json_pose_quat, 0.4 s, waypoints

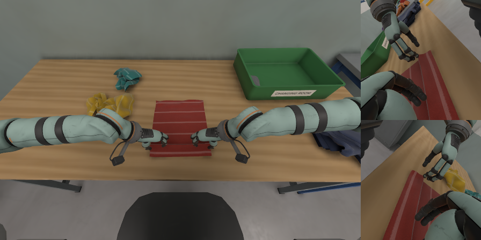R 344 -84 63, 1 0 -100, 28 96 0, 36, tips 13 16 104, 18 63 105, 3 65 106. L 341 88 63, 0 0 -100, -32 95 0, 36, tips 13 -15 104, 17 -63 105, 3 -64 105. Base. Head 0 48. Camera 147 0 534, 55 0 -84, 0 -100 0
{"right": {"position": [0.344, -0.084, 0.063], "rotation": [0.003, 0.143, 0.990, 0.002], "gripper": 0.036, "thumb": [0.013, 0.016, 0.104], "index": [0.018, 0.063, 0.105], "middle": [0.003, 0.065, 0.106]}, "left": {"position": [0.341, 0.088, 0.063], "rotation": [0.002, -0.161, 0.987, -0.002], "gripper": 0.036, "thumb": [0.013, -0.015, 0.104], "index": [0.017, -0.063, 0.105], "middle": [0.003, -0.064, 0.105]}, "base": [0.000, 0.000, 0.000], "head": [-0.001, 0.839]}

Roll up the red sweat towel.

{"right": {"position": [0.334, -0.074, 0.051], "rotation": [0.001, 0.045, 0.999, 0.002], "gripper": 0.034, "index": [0.018, 0.062, 0.105], "middle": [0.004, 0.063, 0.105]}, "left": {"position": [0.331, 0.078, 0.051], "rotation": [0.001, -0.060, 0.998, -0.002], "gripper": 0.034, "thumb": [0.013, -0.016, 0.104], "index": [0.017, -0.062, 0.105], "middle": [0.004, -0.062, 0.105]}, "head": [-0.002, 0.839]}
